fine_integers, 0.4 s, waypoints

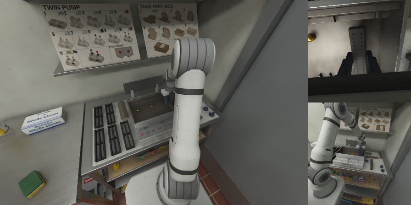R 519 -184 990, 0 0 -100, 4 -100 0, 30. Base. Camera 2 121 1542, 68 -25 -68, -35 -94 0
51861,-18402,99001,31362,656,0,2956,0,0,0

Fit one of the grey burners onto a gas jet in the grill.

51776,-18478,98162,31363,655,-42,16,11,0,-1
